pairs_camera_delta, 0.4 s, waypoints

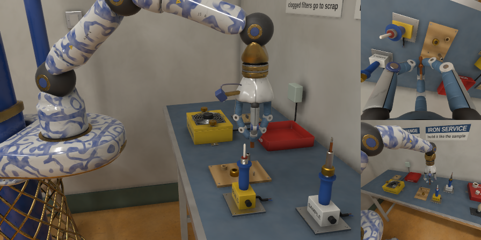R 180 36 801, 5 94 35, 15 -35 92, 6, tips 0 -11 146, 10 6 147, -8 5 147. Base. Camera 474, -5 -93 -35

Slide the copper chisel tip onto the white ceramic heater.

position x=-29 y=-28 z=-77 rotation rx=+0.0 ry=-0.1 rz=+0.2 grip=-6 thumb thumb_x=+0 thumb_y=+5 thumb_z=-2 index index_x=-7 index_y=-4 index_z=-4 middle middle_x=+6 middle_y=-5 middle_z=-4 | base forward=+0 left=+0 turn_left=+0.0
